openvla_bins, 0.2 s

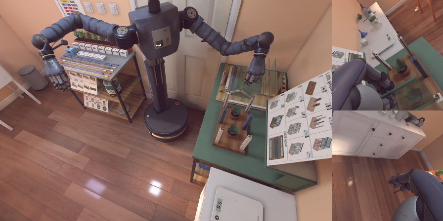R -559 -162 888, 8 61 79, 44 69 -58, 96, tips 15 -12 123, 21 106 124, 4 106 125, -13 107 122, -28 104 102. L 451 -160 877, 1 65 76, 34 -71 61, 0, tips 14 -40 124, 24 -52 125, 6 -53 125, -10 -43 56, -22 -42 50. Base. Camera 913, -8 -61 -79

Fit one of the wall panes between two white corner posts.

128 128 128 128 128 128 255 128 128 128 128 128 128 128 128 128 128 128 128 128 128 128 129 139 143 127 128 128 0 128 128 128 128 128 128 128 128 128 128 128 128 128 128 128 128 128 128
